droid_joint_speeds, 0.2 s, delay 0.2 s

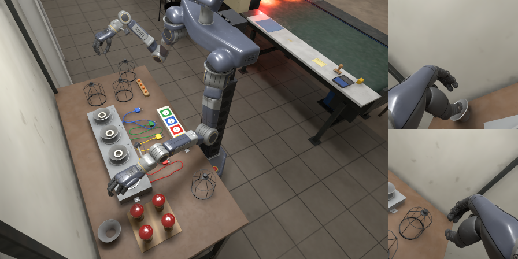R joints 78 38 -32 107 60 -87 -25, 452 -428 278, 34 5 -94, 93 14 34, 20, tips 15 29 124, 24 65 126, 7 64 125, -10 40 66, -21 39 59. L joints 44 24 -30 84 14 -33 -2, 641 378 159, 57 12 -82, -80 -17 -58, 32, tips 14 -23 125, 24 -70 125, 6 -70 126, -10 -40 66, -21 -39 59. Torso joints 628. Base. Camera 610 877 1117, -34 -52 -78, -88 48 6

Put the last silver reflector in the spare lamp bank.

[0.00, 0.00, 0.00, 0.00, 0.00, 0.00, 0.00, 0.78, 0.000, 0.000, 0.000, 0.000, 0.000, 0.000, 0.000, 0.000, 0.000, 0.000, 0.000, 0.000, 0.000, 0.000, 0.000, -0.70, 0.12, 0.57, -0.50, -1.59, -0.13, 1.52, 0.67, 0.000, 0.000, 0.000, 0.000, 0.000, 0.000, 0.000, 0.000, 0.000, 0.000, 0.000, 0.000, 0.000, 0.000, 0.000, 0.000, 0.000, 0.000, 0.00]
